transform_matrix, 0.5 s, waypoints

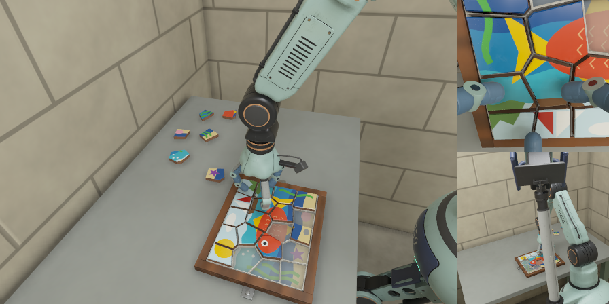R 428 -4 46, 0 -2 -100, 55 83 -2, 59, tips 0 -38 139, 33 19 139, -32 19 139. Base. Camera 315 467 580, 29 -71 -64, -94 -33 -5
matrix: -0.835 0.550 -0.004 0.428 0.550 0.835 -0.025 -0.004 -0.010 -0.023 -1.000 0.046; gripper: 0.059; thumb: 0.000 -0.038 0.139; index: 0.033 0.019 0.139; middle: -0.032 0.019 0.139
base: 0.000 0.000 0.000

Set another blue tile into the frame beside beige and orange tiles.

matrix: -0.227 0.974 -0.021 0.458 0.974 0.226 -0.015 -0.017 -0.010 -0.024 -1.000 0.046; index: 0.032 0.019 0.139
